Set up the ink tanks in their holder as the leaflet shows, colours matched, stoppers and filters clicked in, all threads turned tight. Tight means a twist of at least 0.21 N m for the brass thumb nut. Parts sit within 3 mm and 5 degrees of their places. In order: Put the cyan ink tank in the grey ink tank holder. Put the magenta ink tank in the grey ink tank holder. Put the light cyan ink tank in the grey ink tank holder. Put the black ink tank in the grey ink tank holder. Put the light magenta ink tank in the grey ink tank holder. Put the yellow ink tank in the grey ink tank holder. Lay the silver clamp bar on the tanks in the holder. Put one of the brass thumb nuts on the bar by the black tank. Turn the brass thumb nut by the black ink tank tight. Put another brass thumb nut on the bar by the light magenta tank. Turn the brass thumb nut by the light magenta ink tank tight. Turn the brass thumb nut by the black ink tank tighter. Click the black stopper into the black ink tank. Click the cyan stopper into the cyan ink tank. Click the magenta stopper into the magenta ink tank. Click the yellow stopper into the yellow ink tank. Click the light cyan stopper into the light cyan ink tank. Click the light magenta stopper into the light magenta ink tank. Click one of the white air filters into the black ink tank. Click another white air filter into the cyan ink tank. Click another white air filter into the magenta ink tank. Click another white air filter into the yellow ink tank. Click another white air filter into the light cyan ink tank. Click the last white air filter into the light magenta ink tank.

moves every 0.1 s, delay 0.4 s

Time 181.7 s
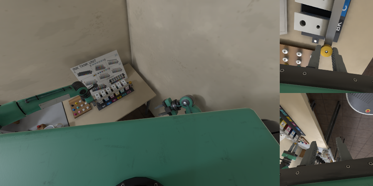C561 R534667299433574496550541424044e608645219 L405686325501600500560500420026e353593259 E494561

hold
L500499499500500500513
hold
hold
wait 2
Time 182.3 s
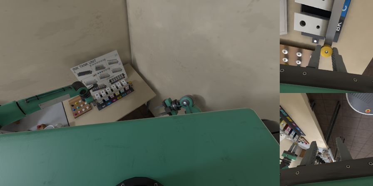C561 R534667299433574496550541424044e608645219 L405686325501600500562500421025e353593259 E494561

L501498499
hold
L500492500
L500483500
L493481499
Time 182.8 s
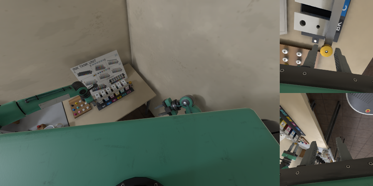C561 R534667299433574496550541424044e608645219 L405686325501600500562500421038e353593259 E494561

L482484498500500500488
L467496499
L454511499500501500500
L446520499500502500500
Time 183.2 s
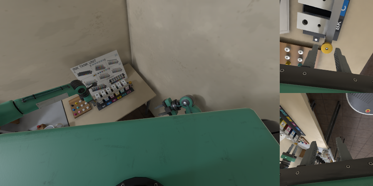C561 R534667299433574496550541424044e608645219 L404680325500600500562500421038e351590258 E494561

L445522499
L444521500500501500500
L444521500500502500500
L445520500
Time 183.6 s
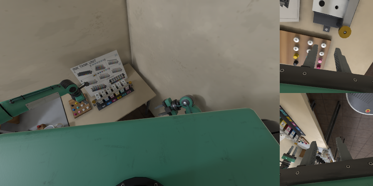C561 R534667299433574496550541424044e608645219 L385684324501600500560499420027e348587251 E494561

L447520499
L459516499500501500500e503505505
L473510499e502502505
L486504499
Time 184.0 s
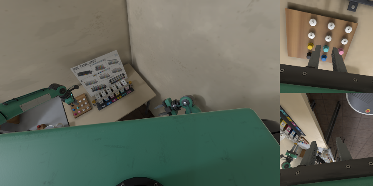C561 R534667299433574496550541424044e608645219 L360693324501600500559499419026e348587249 E494561

L496500499
hold
hold
hold
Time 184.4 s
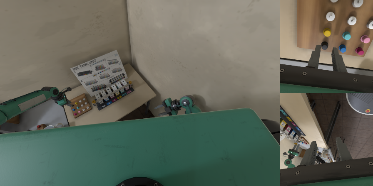C561 R534667299433574496550541424044e608645219 L347699324501600500558499419026e349589250 E494561

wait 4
L501504500
L501509500
L501511500
L502511500501501501500
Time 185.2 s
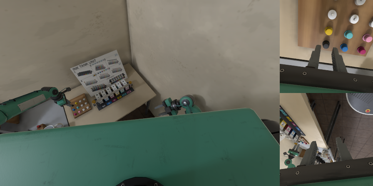C561 R534667299433574496550541424044e608645219 L346699324501600500558499419026e349589250 E494561

L501509499
L501507498500500500500
L501504499
hold
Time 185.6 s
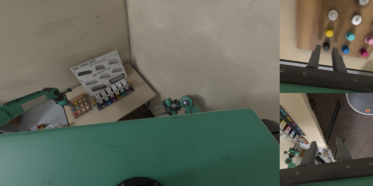C561 R534667299433574496550541424044e608645219 L346703325501600500558500419026e350592252 E494561

hold
hold
L501498499500500500474
hold
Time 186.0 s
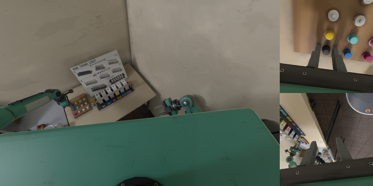C561 R534666299433574496550541424044e608645219 L346706324501600500558500418026e351593253 E494561

hold
hold
L501493500
L502483500
L510474502
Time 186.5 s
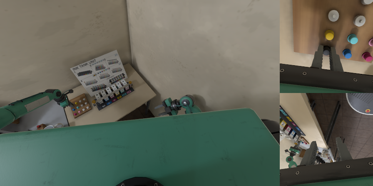C561 R534667299433574496550541424044e608645219 L346706324501600500558500418015e351593252 E494561

L524468506
L539469511
L552475516
L559480517500500500500e506501518
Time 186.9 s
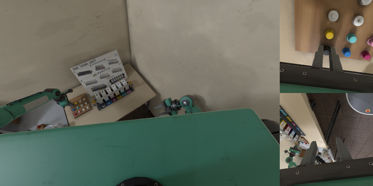C561 R534667299433574496550541424044e608645219 L347701325501600500558500418014e349590251 E494561

L561481518
L561480518
L561480517
L557482517
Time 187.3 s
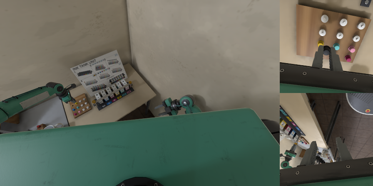C561 R534667300433574496550541424044e608645219 L362691330501600500558500418014e349588252 E494561

L551486515500500501500
L538494511e514507523
L522506506e510506515
L510510502
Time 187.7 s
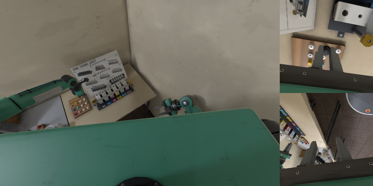C561 R534667299433574496550541424044e608645219 L392682339501600500558500418014e354592264 E494561

L503505499
hold
hold
hold
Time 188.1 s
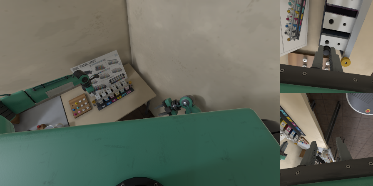C561 R534667299433574496550541424044e607645218 L405682343500600500558500418014e359594271 E494561

L500500500
L500503500
L500505499501501499500
L501505499
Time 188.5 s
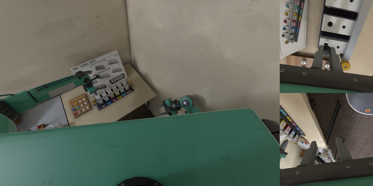C561 R534667299433574496550541424044e608645218 L406683343500600500558500418014e359595271 E494561

L501504499
L501504499
L500504499
L500505499
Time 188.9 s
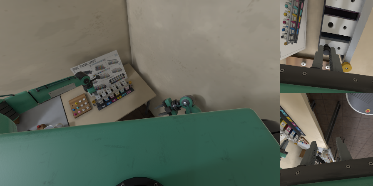C561 R534667299433574496550541424044e608645218 L405685344501600501557500418014e359595271 E494561

L500505499
L501504499
L501504499
L501507499
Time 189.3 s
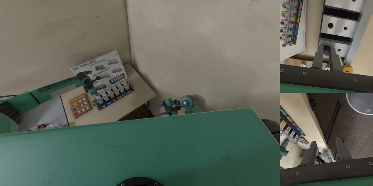C561 R534667299433574496550541424044e608645218 L405687344501600501557500418014e360597271 E494561

L501509499
L501511499
L501514499
L500500500
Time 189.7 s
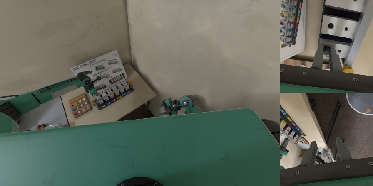C561 R534667300433574496550541424044e607645219 L405688344501600501557500418014e360597272 E494561

hold
hold
hold
hold
